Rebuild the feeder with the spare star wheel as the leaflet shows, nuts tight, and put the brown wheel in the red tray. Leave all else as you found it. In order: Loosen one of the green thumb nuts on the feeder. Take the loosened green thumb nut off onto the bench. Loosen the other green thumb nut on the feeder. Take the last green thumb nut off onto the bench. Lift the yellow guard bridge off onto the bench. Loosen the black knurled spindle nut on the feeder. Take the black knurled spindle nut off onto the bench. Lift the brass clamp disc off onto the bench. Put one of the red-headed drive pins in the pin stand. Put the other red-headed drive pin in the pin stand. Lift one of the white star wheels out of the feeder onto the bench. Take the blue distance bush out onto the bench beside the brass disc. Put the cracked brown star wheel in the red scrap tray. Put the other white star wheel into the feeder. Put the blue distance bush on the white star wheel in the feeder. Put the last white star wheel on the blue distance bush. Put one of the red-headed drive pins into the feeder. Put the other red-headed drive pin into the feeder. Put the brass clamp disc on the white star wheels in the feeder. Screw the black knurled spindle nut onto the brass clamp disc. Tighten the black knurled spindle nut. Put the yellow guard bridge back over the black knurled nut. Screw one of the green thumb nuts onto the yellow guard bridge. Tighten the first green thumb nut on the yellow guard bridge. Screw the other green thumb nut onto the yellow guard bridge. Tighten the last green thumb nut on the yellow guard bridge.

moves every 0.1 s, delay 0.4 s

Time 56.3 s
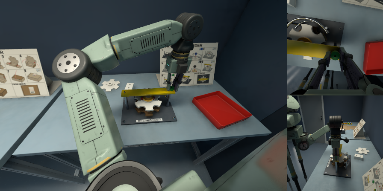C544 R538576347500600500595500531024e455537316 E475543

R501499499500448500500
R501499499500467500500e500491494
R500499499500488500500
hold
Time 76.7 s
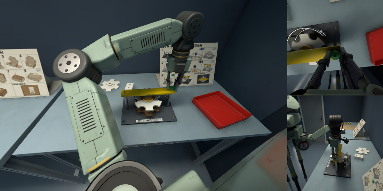C544 R538575346500600500600500503025e456537316 E475543

hold
R500500500499500500500
hold
hold
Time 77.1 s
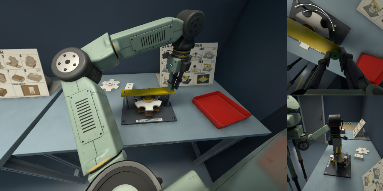C544 R538574346500600501581500558025e456536316 E475543

R499492502501500500500
R496484506501499500500e502497500
R490487518501497500500
R483498530500496500500
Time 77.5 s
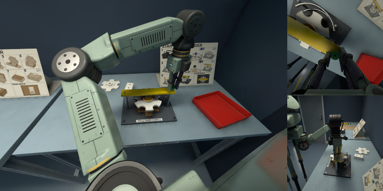C544 R538574346500600499581500558025e456536316 E475543

R476511542500494500500
R472520550500493500500
R471525552501493500500
R470529552501493500500
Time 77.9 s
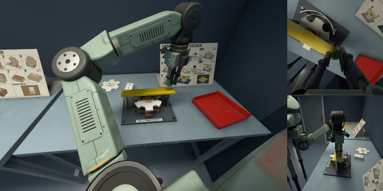C544 R535570351500600501580500561025e456536316 E475543

R470530551501493501500
R470531552501493501500
R472530551502493500500
R471530551502493500500
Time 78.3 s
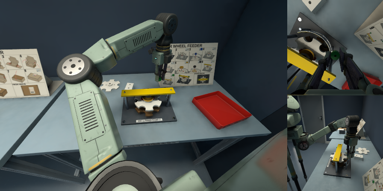C544 R523578372500600499573500568025e455541318 E475543

R471532551501493500500
R474533547501493501500
R482535533502495501500
R490534519502496501500
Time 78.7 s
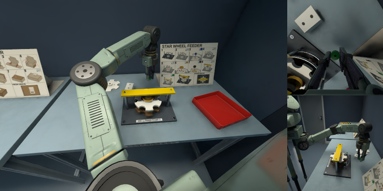C544 R511591394500600499566500575025e457549323 E475543

R496525508
R500515503
R501506500
R500502500
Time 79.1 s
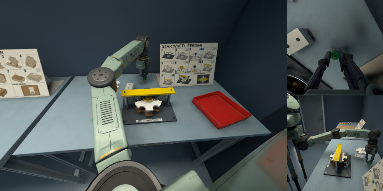C544 R501605410500600499559501581025e464557329 E475543

hold
hold
R501500500500500500531
hold
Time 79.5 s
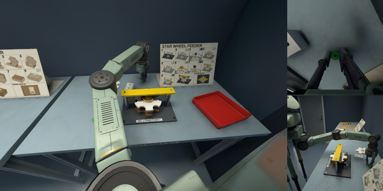C544 R501611411499600500558500582025e463561330 E475543

hold
hold
hold
hold
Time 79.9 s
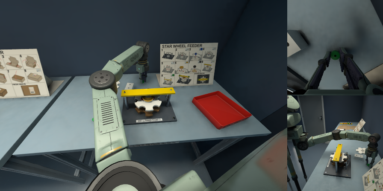C544 R501611411499600500558500582028e463561330 E475543

R500498500
R500491499500501499500
R500481497500504499500
R501471488500519500500
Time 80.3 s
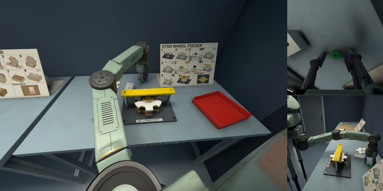C544 R501611411499600500558500582056e463561330 E475543

R503465476500535500500e486486491
R505464461500547500500e474486484
R505466451500553501500e469487480
R506468445499556501500
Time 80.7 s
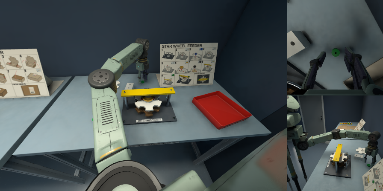C544 R501606410500600500562499578056e463559329 E475543

R506469445499556500500
R506469445499556500500
R506469445499556500500e482485480
R507471444498556501500e484484479
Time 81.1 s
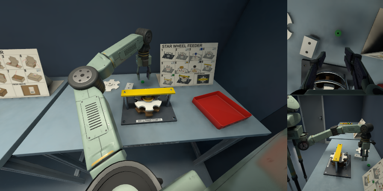C544 R503591393500600502598500520056e453553323 E475543

R507473443498556501500e486489482
R506482445498552500500e486491482
R506492450498546500500e486498486
R505507463498535500500e488505491
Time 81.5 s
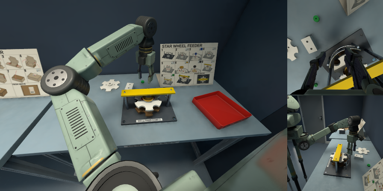C544 R505577370500600502581501441056e443548314 E475543

R503519479498523500500e490503491
R501520491499512500500e493501493
R500513497
R500506499
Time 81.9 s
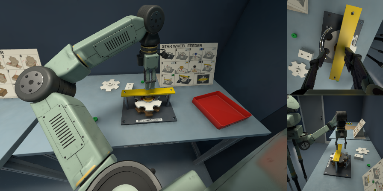C544 R508571348500600502522502403056e436544306 E475543

R500503500
hold
hold
R500500500500500500460
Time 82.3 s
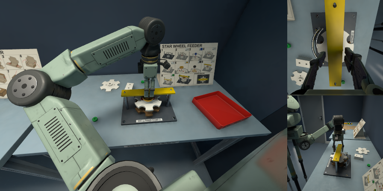C544 R508578344500600501507501400056e433545303 E475543

R500500500500500500460
R500499500500500500460
R500499500500500500460
R500500500500500500460
R500500500500500500490
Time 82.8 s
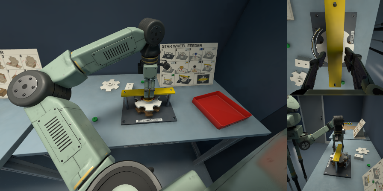C544 R508579344500600501507501400055e433546303 E475543

R500500500500500500490
R500500500500500500490
R500499500
R500495500
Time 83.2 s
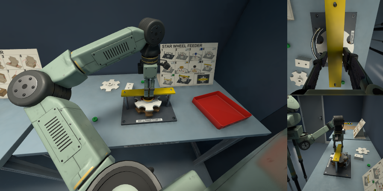C544 R508578344500600501507501400044e433546303 E475543

R500489500
R500486500
R502485498
R507483493
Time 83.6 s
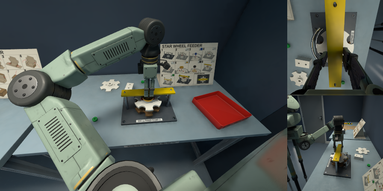C544 R508578344500600501507501400043e433546303 E475543

R513483485
R523494472
R531510462499500500500
R534525459
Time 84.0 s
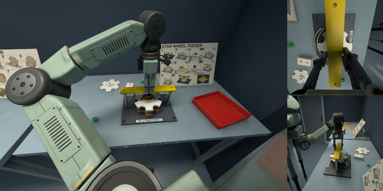C544 R509573344500600501507501400043e434543303 E475543

R534535459
R533542460e512512520
R530545463e515518525
R527550467e516522527
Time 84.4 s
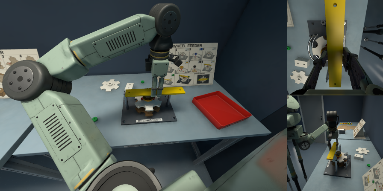C544 R517571333500600501507501400043e437539303 E475543

R523552473e518528529
R515546482e513525522
R508540490e507518513
R503526497
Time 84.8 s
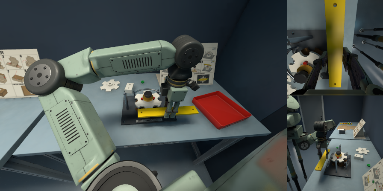C544 R531588317499600501507501400043e443541310 E475543

R501514499
R500506500
hold
hold
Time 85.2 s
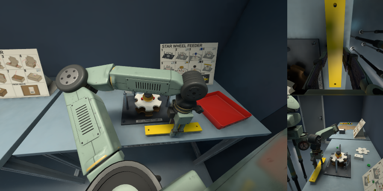C544 R538608308499600500507500400043e448550319 E475543

R500500500
hold
hold
hold
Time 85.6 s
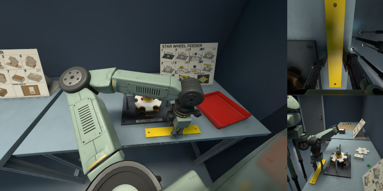C544 R538612308500600500507500400043e449552320 E475543

R500500500500500500512
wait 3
R500496500500501500500
R499488501500504500500
R497477504500513500500
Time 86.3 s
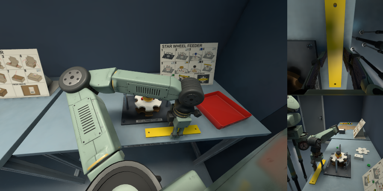C544 R538612308500600500507500400054e449552320 E475543

R493468509500531500500
R488463514500545500500
R484464520500551500500
R481467523500551501500e493511499
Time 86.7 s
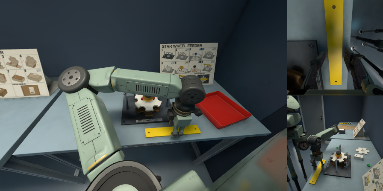C544 R538608308500600500503500400055e448551319 E475543

R479467525500552501500e490495491
R479468525500551501500e488483485
R479470526501551501500e490488488
R478473527501552500500e492496492
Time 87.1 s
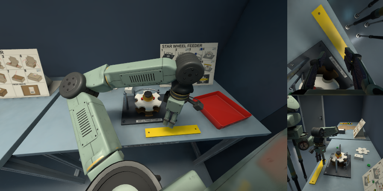C544 R533593315501600500442501419055e446557320 E475543

R475479530500552500500e494508498
R473485533500552501500e492504495
R473494533501550501500e487491485
R474500530501547501500e484479476
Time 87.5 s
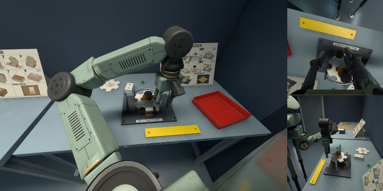C544 R524580326500600500402501480055e441554315 E475543

R481512522501536500500e485480476
R489523514501523500500e489493485
R496522506501510501500
R499514501
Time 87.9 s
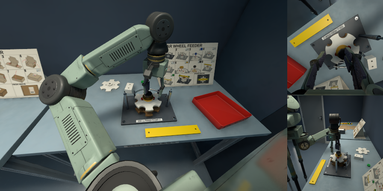C544 R513575339501600499414501552055e437554312 E475543

R500506500
R500502500
hold
hold
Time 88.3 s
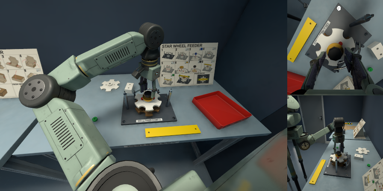C544 R508582344500600500433500574055e433550306 E475543

R500500500500500499460
R500500500500500499460
R500500500500500500460
R500500500500500500460
R500500500500500500490
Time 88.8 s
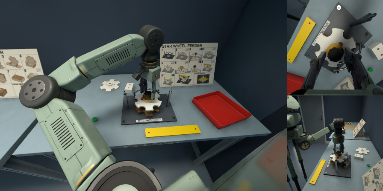C544 R508583344500600500433500574055e432551306 E475543

R500500500500500500490
R500500500500500500490
hold
R500500500500490500500
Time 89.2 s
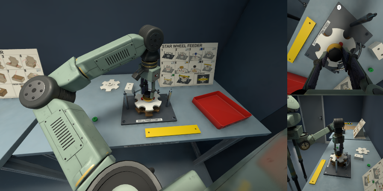C544 R508583344500600500433500574043e432551306 E475543

R500500500500469500500
R500500500500451500500
R500500500500443500500e501471483
R500500500500444500500e502475485
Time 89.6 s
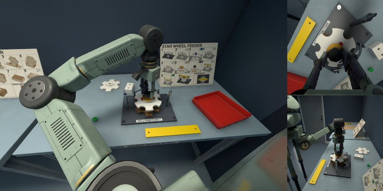C544 R508583344500600500433500574042e432552306 E475543

R500500500500443500500e501487492
R500500500500445500500e500501501
R500500500500444500500e501500501
R500500500500445500500e501498499
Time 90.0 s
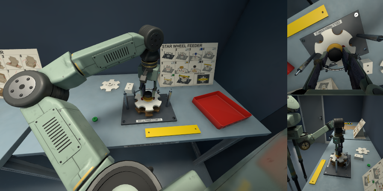C544 R508583344500600500403500524042e432544301 E475543

R500500500500445500500e500499499
R500500500500445500500e500501501
R500500500500444500500e500500500
R500500500500445500500e500501501
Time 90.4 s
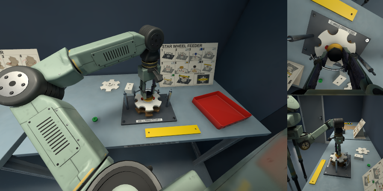C544 R508583344500600500417500445042e432541299 E475543

R500500500500445500500e500501501
R500500500500444499500e500500500
R500500500500444499500e500500500
R500500500500444500500e500501501
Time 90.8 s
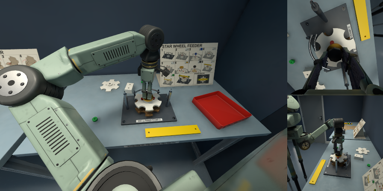C544 R508583344500600500483500401042e432540299 E475543

R500500500500445500500e500501501
R500500500500443500500e500501500
R500500500500444500500e500497497
R500500501500444500500e500499499
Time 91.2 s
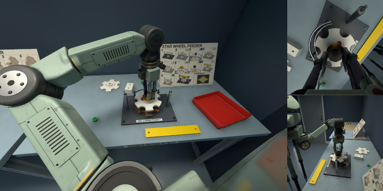C544 R508583344500600500560500420042e432540299 E475543

R500500501500444500500e499503502
R500500501501445500500e500499499
R500500501501444500500e500499499
R500500501500444500500e499503502
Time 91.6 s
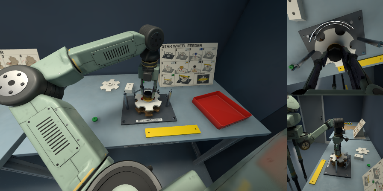C544 R508583344500600500599500489042e432540299 E475543

R500499501500445500500e500498499
R500499501501445500500e501495497
R500499501501444500500e501492495
R500500501500455500500
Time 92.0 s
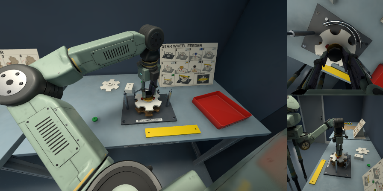C544 R508583344500600500576500565042e432540299 E475543

R500500500500477500500
R500500500501492500500
hold
hold
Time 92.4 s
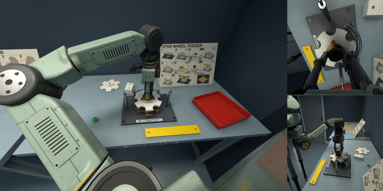C544 R508583344500600500505500600042e433539298 E475543

R500500501500523500510
R500500501500546500509e497524515
R500500500501555500500
R500500500501557500500e499528517
